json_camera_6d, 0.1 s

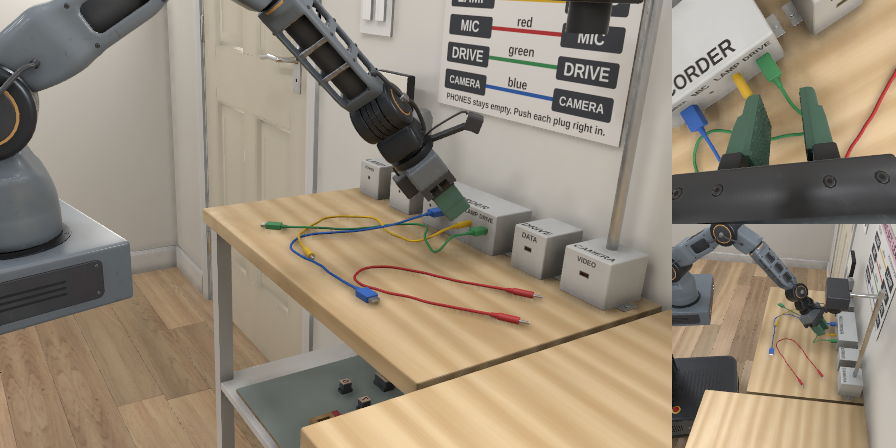R 182 -32 1063, 62 69 38, 13 38 -91, 28. Base. Camera 1207, 3 -94 -33
{"arm": {"position": [0.182, -0.032, 1.063], "rotation": [0.775, -0.614, -0.149, 0.128, 0.384, -0.915], "gripper": 0.028}, "base": [0.000, 0.000, 0.000]}

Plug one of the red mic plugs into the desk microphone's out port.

{"arm": {"position": [0.192, -0.021, 1.034], "rotation": [0.767, -0.592, -0.248, -0.037, 0.344, -0.938], "gripper": 0.027}, "base": [0.000, 0.000, 0.000]}
